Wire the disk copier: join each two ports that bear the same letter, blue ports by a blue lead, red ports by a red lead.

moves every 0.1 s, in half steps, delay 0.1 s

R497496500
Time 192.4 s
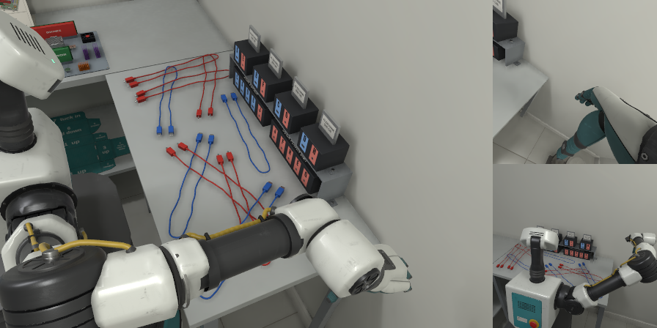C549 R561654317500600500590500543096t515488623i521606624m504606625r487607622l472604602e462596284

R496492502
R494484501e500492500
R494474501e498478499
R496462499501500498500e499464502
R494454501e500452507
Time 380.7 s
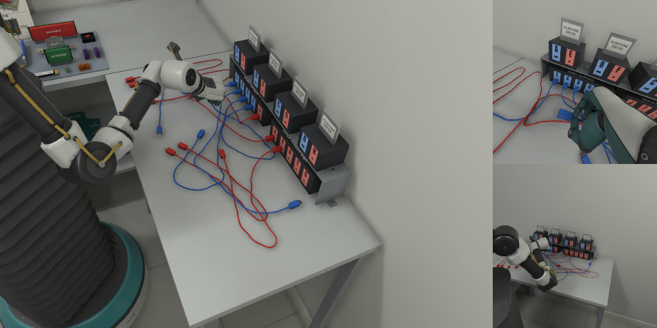C549 R483686479485591538593499537000t517537606i519552608m506545563r490542556l478542551e424659384

R518478502499572502500
R518478502499570502500
R518478505499572502500
R518478505497570501500
R518478505499570502500
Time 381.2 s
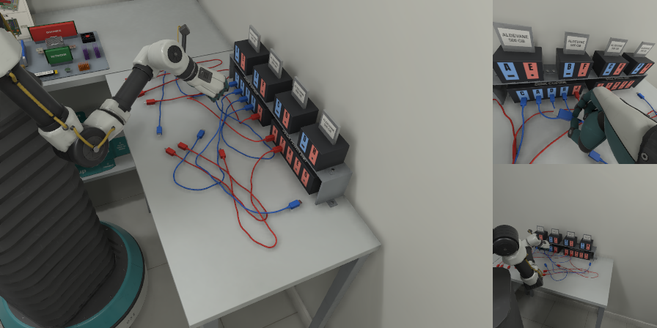C549 R489681479509591540597501477000t517538606i520552608m506545563r489543556l478542551e414664403

R517478504499570502500
R517478504499570502500t501509495i501491494
R518476505499570502500t501508496i501492495
R520476506500570500500t501507496
R520476506502570501500t501505498i499495497
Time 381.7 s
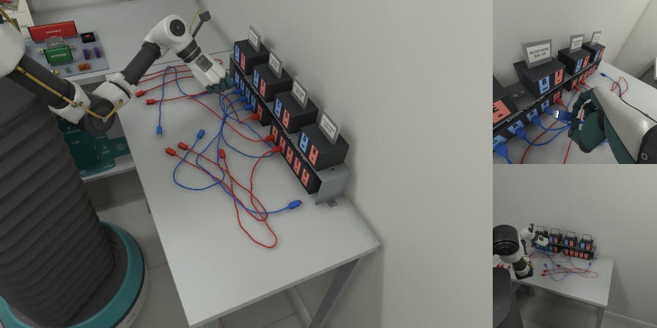C549 R495676480529591528567502426000t517538606i522552608m506545563r489543556l478542551e414659425

R520480506502566501500
R526492508500554500500t501506497i499494496
R536512514500538500500t502505497i500494496
R541526515500520500500t502506497
R536530514
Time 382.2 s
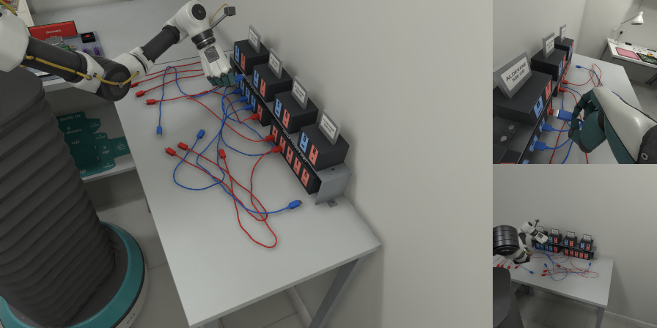C549 R503676482538591513527502404000t516537606i520552609m506545563r489543556l478542551e423645442

R522522510t502507497i501493496
R508510506t502508496i501492495
Rt502507497i501493496
Rt502505498i501494497
hold
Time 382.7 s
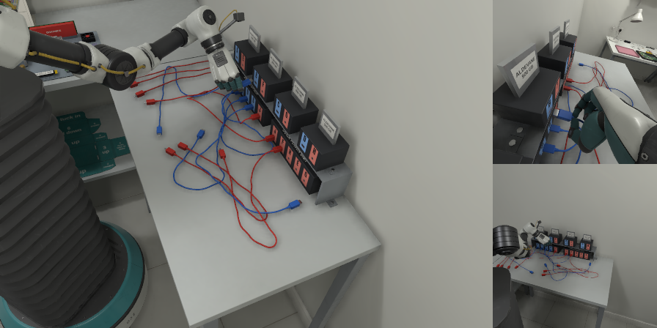C549 R508680484539591513526502404000t516537606i520552609m506545563r489543556l478542551e426640446

hold
Ri500494496
hold
hold
hold
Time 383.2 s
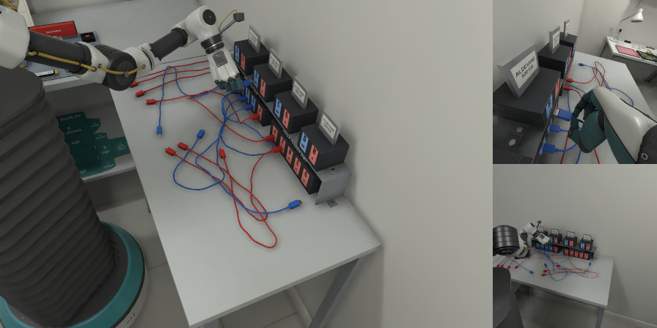C549 R508680484539591513526502404000t517537607i519552609m506545563r489543556l478542551e426640446

R499498497501502503500
R501502496502506508500
R503502495502508508500
R503500495502506508500
R504500498
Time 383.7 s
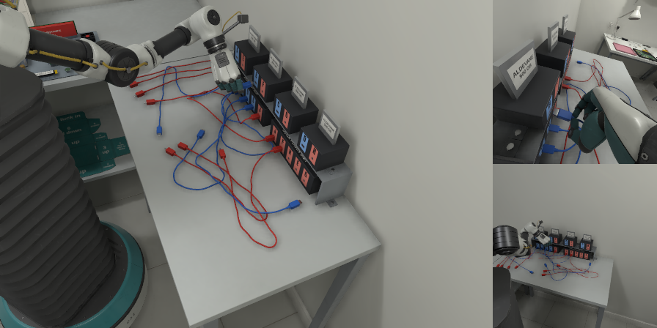C549 R508682484535593512523504403000t517537607i519552609m506545563r489543556l478542551e428638447

R504496501
R503496502
R502496501
R502496501
R503496502
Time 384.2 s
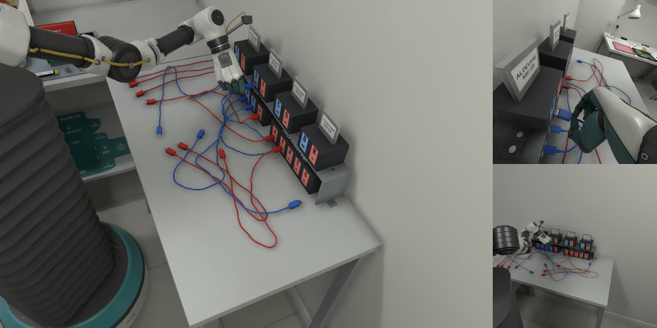C549 R510682484533594512522505403000t517537607i519552609m506545563r489543556l478542551e430635448

R503494502
R503496502
R503492502t502507497
R503490499t502508496i502492495
R503488499t502509495i502491494
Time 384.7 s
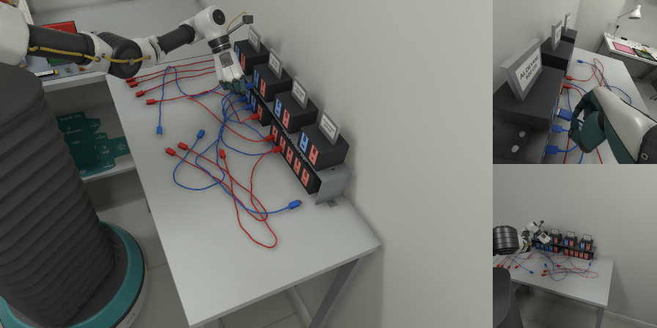C549 R510682485533594512522505403000t516537607i519552609m506545563r489543556l478542551e430633449

R503488499t502510495i501490494
R503486502t502511494i500490493
R503486502i502489493
Ri502489493
hold
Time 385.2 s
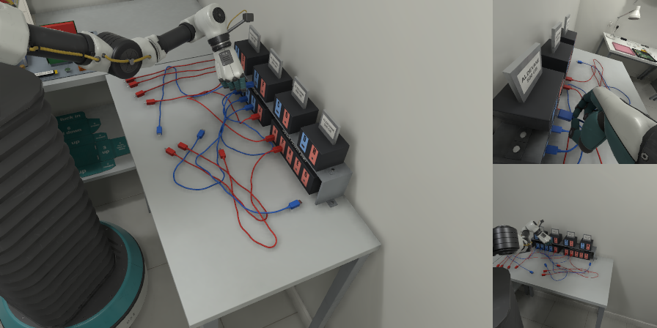C549 R511680485533594512522505403000t515537606i519552608m506545563r489543556l478542551e430633449

R503492499
hold
hold
hold
R493494496
R486494493
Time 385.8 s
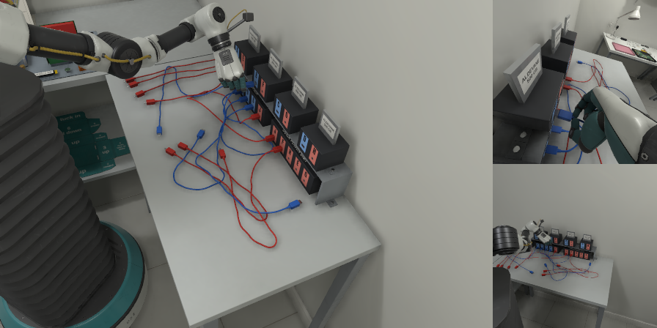C549 R511680484533594512522505403000t516537606i519552608m506545563r489543556l478542551e430633449

R484496492
Rt503508496i502492495
Rt502505498i501495497
hold
hold
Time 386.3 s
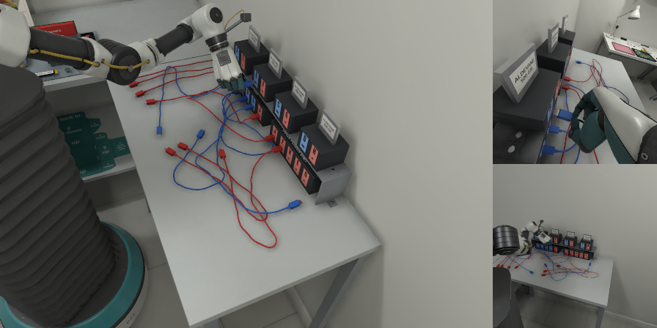C549 R509680483533593512522505403000t516537606i519552608m506545563r489543556l478542551e429636447

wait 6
R497494498
hold
hold
hold
R498500499500496500500
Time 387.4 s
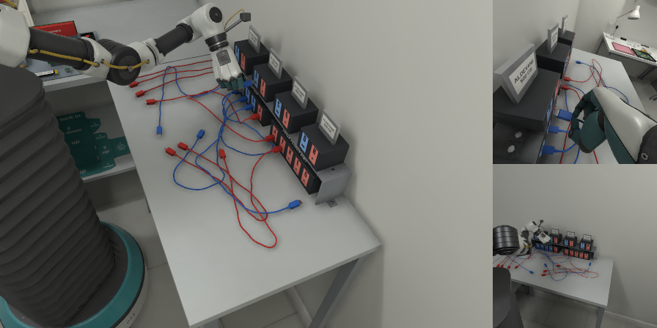C549 R509680483533594512522505403000t516537607i519552609m506545563r489543556l478542551e429636447

R498502499503492499500
R501504498503490499500
R501502498504492498500
R500500500501494498500
R500498500
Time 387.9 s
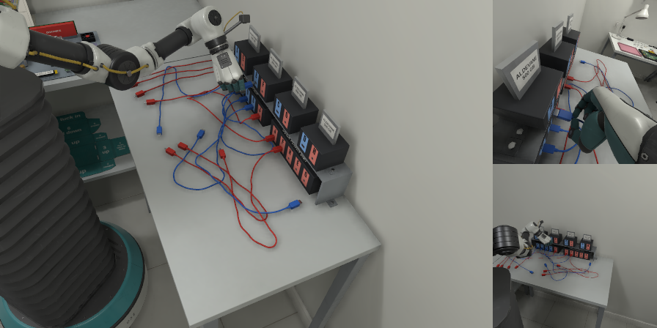C549 R509681483533593516528507404000t516537607i519552609m506545563r489543556l478542551e428639445

R500496500
R502496501
R502496501
R503494502
R503492502
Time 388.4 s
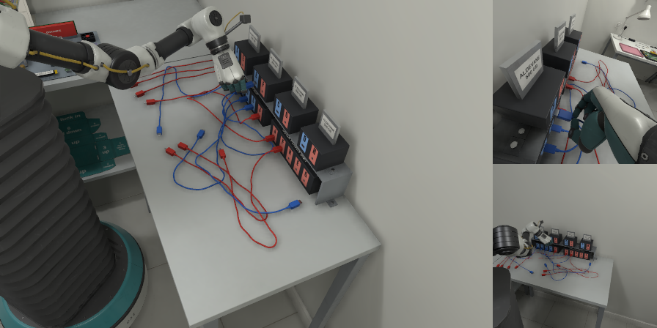C549 R510681484533593516529506404000t516537607i519552609m506545563r489543556l478542551e429638445

R503490502
Rt502506497i501494496
Rt503507496i502493495
Rt503508496i502492495
Rt503509495i502491494
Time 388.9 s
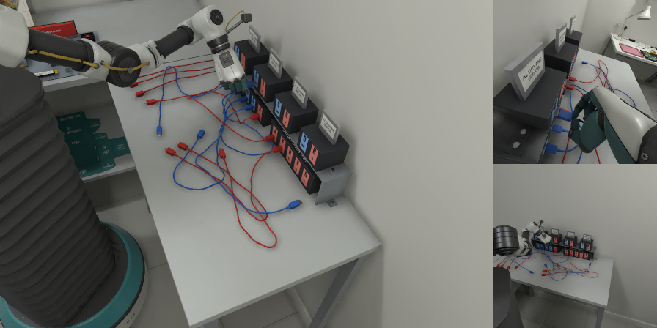C549 R511681484533593516529506404000t516537606i520552608m506545563r489543556l478542551e429637446

Rt502510495i500490494
Rt502511494i500489493
R500494500
R502492501
R507488504
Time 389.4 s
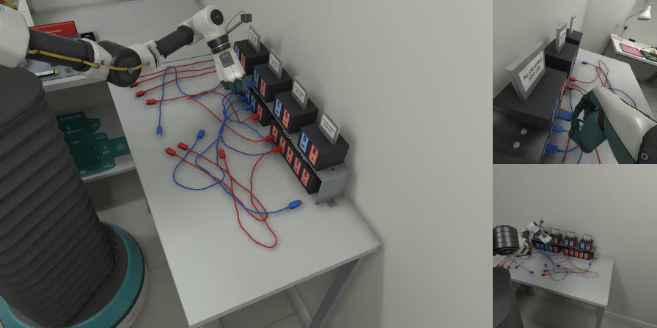C549 R511681484533593516529506404000t516537606i519552608m506545563r489543556l478542551e429637446

R513486509
R518488512
R522488514
R527488518
R527488518
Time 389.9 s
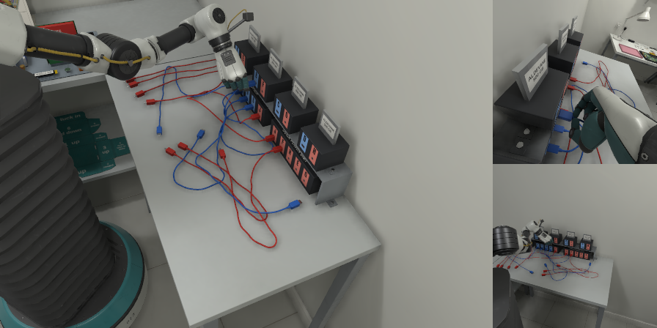C549 R513680485532593516528506404000t515538606i519553608m506545563r489543556l478542551e431633448

R522492514
R518492509
R509492504
R503494499
R499494494
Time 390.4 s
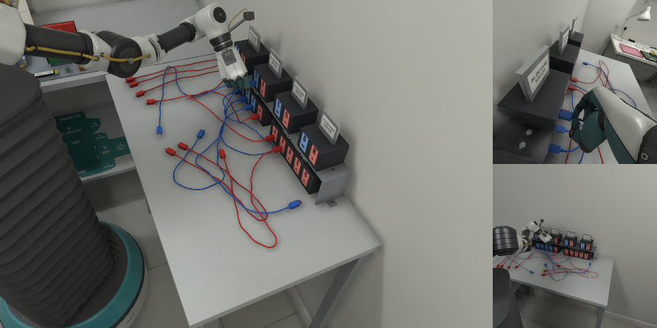C549 R513680486533593516528506404000t515538606i519553608m506545563r489543556l478542551e431632449

R496494492
hold
hold
hold
hold
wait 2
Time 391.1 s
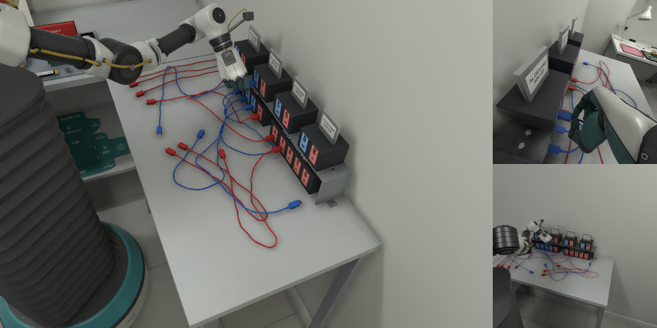C549 R512680485533593516529506404000t516537607i519552608m506545563r489543556l478542551e430636447

Ri502490493
Rt502507496i501495496m500500502r500499502l500499501
Rt502499499i499505498m500500504r501498505l501499503
Rt502494500i499511499m500498507r501496507l501497506
Rt502493500i499512500m500499509r500498507l501498506
R498496499t501494500i499508501
Rt500498500r500501503
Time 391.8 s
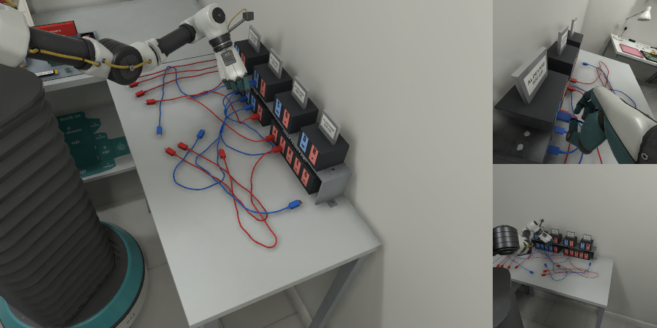C549 R512680485533593516529506404007t518531606i518563607m506543572r490540564l479539557e430636447

Rm500500502r500500502l500500502
R496494499
R489476495
R478458493500498500500
R459444490500488500500
R440448489500476500500
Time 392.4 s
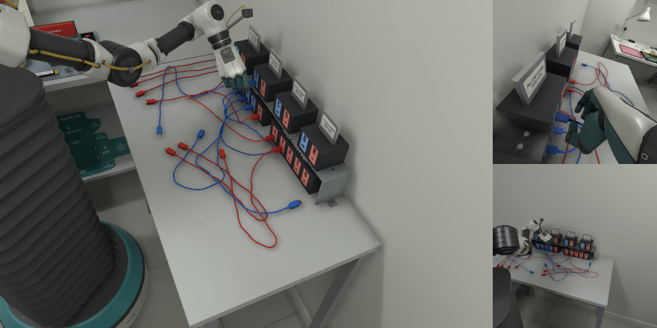C549 R511676484533593516529506405008t518530606i518564608m506543574r490540566l478539560e430637446

R435472497500456500500
R441500509499442497500
R446516517499432497500
R449518519499432497500
R451514520499432497500
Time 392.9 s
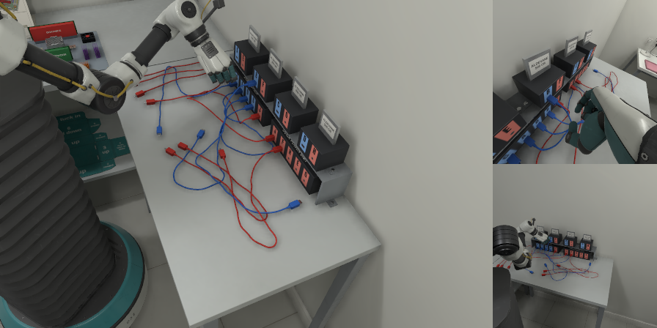C549 R497672485525593528563506423009t518530606i518564608m506543574r490540566l478539560e418652435

R449516519499430497500
R448516521499430497500
R448516521501430498500
R450514522501432498500
R451516520501432498500
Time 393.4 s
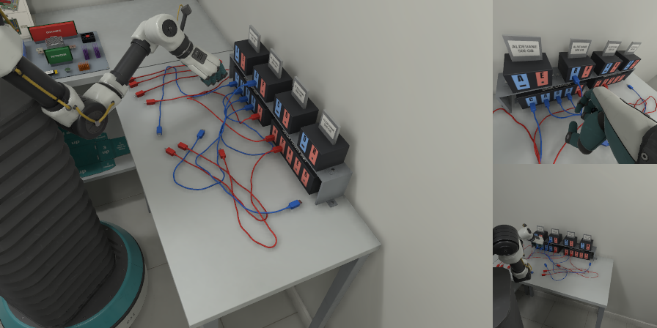C549 R484676491507593537596504472009t518530606i518564608m506543574r490540566l478539560e409661422

R450516522501430498500
R450516522501430498500
R450514522502430497500
R450516522503432499500
R451516523503432499500
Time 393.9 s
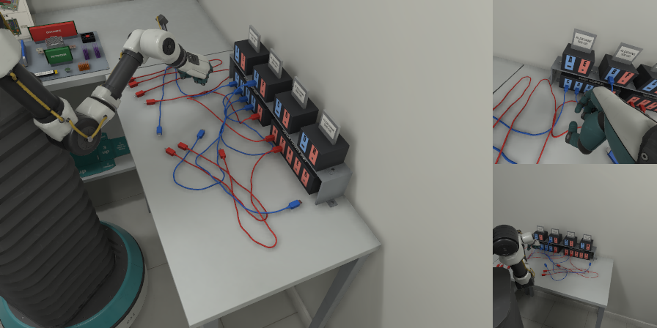C549 R471681496486593535595502531009t518530606i518564608m506543574r490540566l478539560e407664412

R450516525503432499500
R450516525503430499500
R449516526503430499500
R450516525502432501500
R447516525502430501500
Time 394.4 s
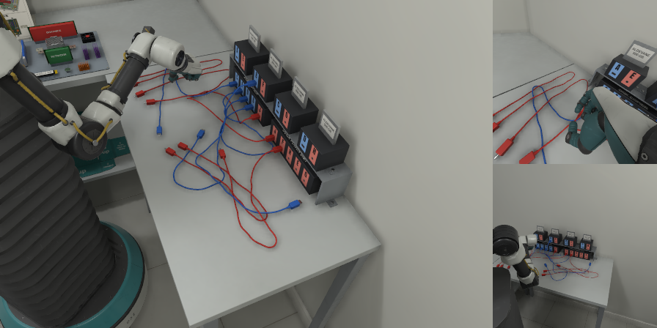C549 R458686502469592524561500579009t518530606i518564608m506543574r490540566l478539560e412663409

R449516526502432501500
R449516526502432501500
R447516525502430501500
R447514525502432501500
R446514527502432501500
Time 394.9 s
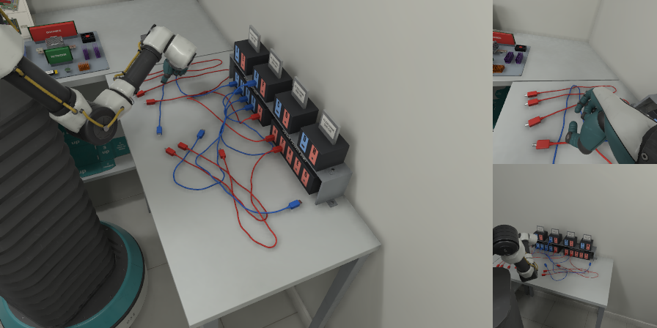C549 R445691507460592503506499600009t518530606i518564608m506543574r490540566l478539560e417659419

R446516527502432501500
R447516525502434501500
R452516521502442501500
R468526512502460501500
R483534503501480498500
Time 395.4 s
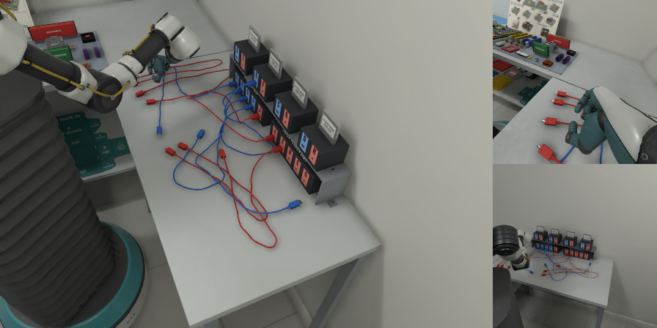C549 R433695513463591482451497587009t518530606i518564608m506543574r490540566l478539560e417650439

R494526498
hold
R498498499500500500500
hold
R497498501
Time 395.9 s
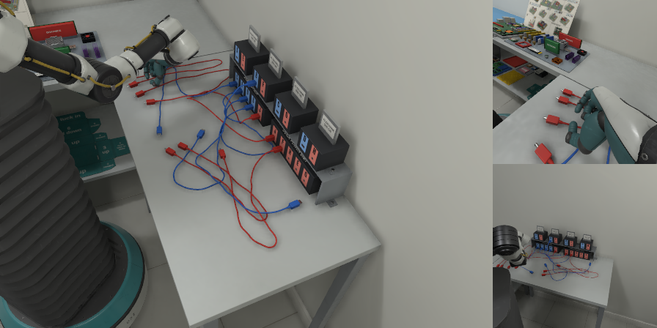C549 R431701514465591479443497582009t518530606i518564608m506543574r490540566l478539560e417648443

hold
hold
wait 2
R491508492
R483520486500502500500
R478532483
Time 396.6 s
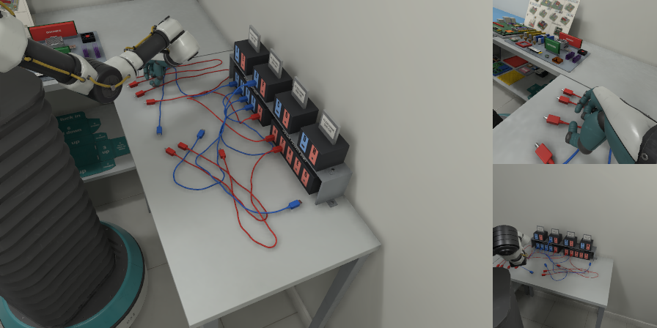C549 R430702513465591479443497582009t518530606i518564608m506543574r490540566l478539560e417648443

R481532485503502499500
R486530488
R492522494t500505500i500495500
R491514496
R492504494i501495500
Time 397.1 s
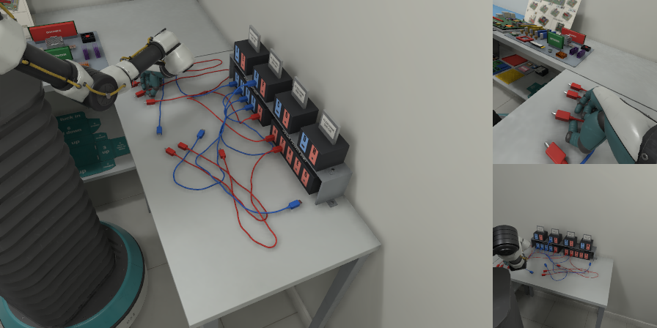C549 R427710510465591480444496583005t518532606i518562608m506543574r490540566l478539560e414651439

R490502493i501495500
Ri501495500
Rt500501501i500495500
Rt500502501i500495500
Ri500496500
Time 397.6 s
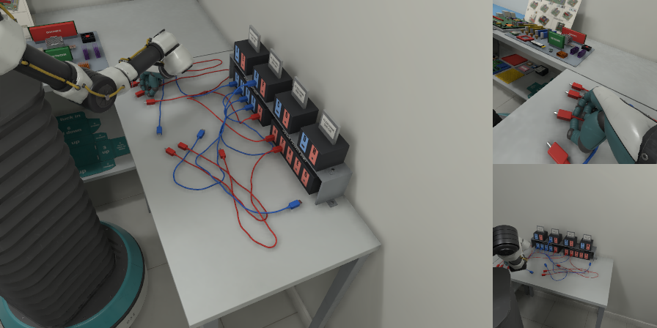C549 R426710510465592480444496583000t517536606i519555608m506543574r490540566l478539560e413652438

Rt500501500i500498499
Rt500505498i501494496m500500498r500501498l501500498
R494490498t501509496i502490494m500500497r500500497l501500497
R496468499t501510495i502490494m500500497r500500497
R502442497500506500500t501508496i502492495m500500497r500500497l501500497
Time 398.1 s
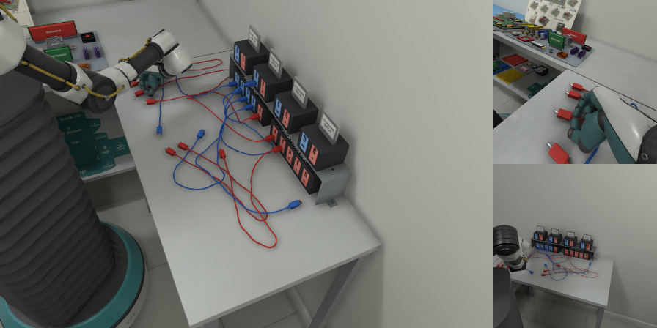C549 R426709510465591480444496583000t517537606i520552608m507543572r490540564l479539558e413652438

R513422487500516500500t501505498i500494497m500500497r500500497
R519430467500534500500t501504498i499496497m500500497r500500497l500500498
R522454445499552502500t501505498i498495497m500500497r500500497l500500498
R520478427499562502500t501507497i501493496m500500497l500500498
R520484422499568502500t502508496m500500497r500501497l500501498
